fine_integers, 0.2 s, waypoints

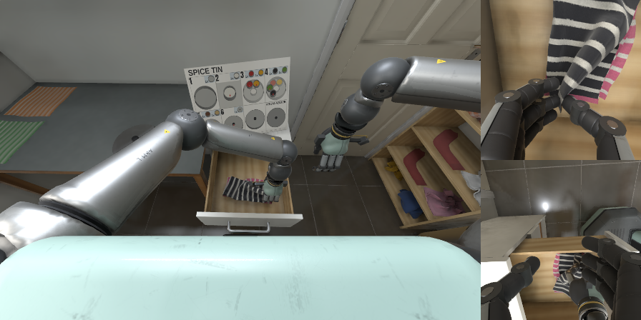R 435 -290 875, 1 0 -100, -100 0 -1, 52, tips 0 -36 144, 23 34 147, 0 34 147, -23 34 147. L 379 -132 667, 0 0 -100, 100 -3 0, 0, tips 0 10 144, 23 -11 147, 0 -8 145, -23 -11 147. Base. Head 0 58. Camera 123 -3 1372, 53 0 -85, 0 -100 0
43507,-29019,87546,-22246,22148,-118,5215,0,-3571,14449,2303,3420,14658,0,3415,14662,-2303,3405,14653,37912,-13154,66740,-22501,-21848,-9,0,0,979,14428,2303,-1114,14679,0,-772,14491,-2303,-1088,14652,0,0,0,2,10120

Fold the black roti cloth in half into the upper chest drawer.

43516,-29116,87550,-22245,22148,-118,5360,0,-3616,14455,2303,3395,14622,0,3407,14625,-2303,3480,14609,36455,-12549,70020,-22270,-21658,482,0,0,637,14302,2303,-1112,14685,0,-223,14254,-2303,-1069,14565,-16,-86,-1,20,10116
